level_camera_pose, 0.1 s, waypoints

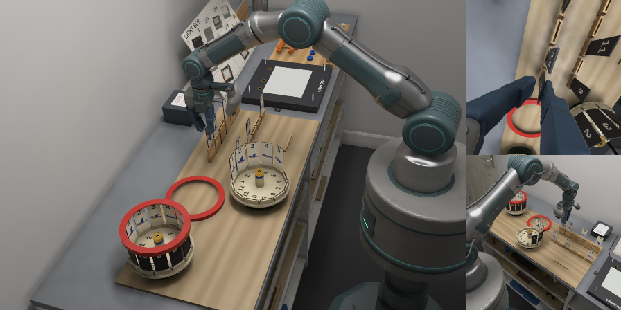R -151 1036 1329, 2 100 0, 95 -2 -32, 16. Base. Camera 1175, -5 65 76, 100 7 0
R462759582502600500595498468016 B500500500

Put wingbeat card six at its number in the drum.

R462759582502600500595498468000
